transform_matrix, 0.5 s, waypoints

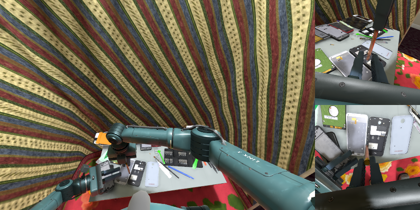R 418 100 392, -2 -1 -100, 0 -100 1, 12. L 412 148 332, 33 -92 -21, -94 -34 0, 17. Base. Camera 115 -10 955, 79 -9 -61, -12 -99 0
right matrix: 1.000 0.004 -0.021 0.418 0.004 -1.000 -0.010 0.100 -0.021 0.009 -1.000 0.392; gripper: 0.012
left matrix: 0.076 -0.940 0.333 0.412 -0.197 -0.341 -0.919 0.148 0.977 0.004 -0.211 0.332; gripper: 0.017
base: 0.000 0.000 0.000

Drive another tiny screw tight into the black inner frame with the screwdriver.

right matrix: 1.000 0.004 -0.021 0.415 0.004 -1.000 -0.009 0.098 -0.021 0.009 -1.000 0.388; gripper: 0.000
left matrix: 0.076 -0.940 0.333 0.411 -0.197 -0.341 -0.919 0.148 0.977 0.004 -0.211 0.332
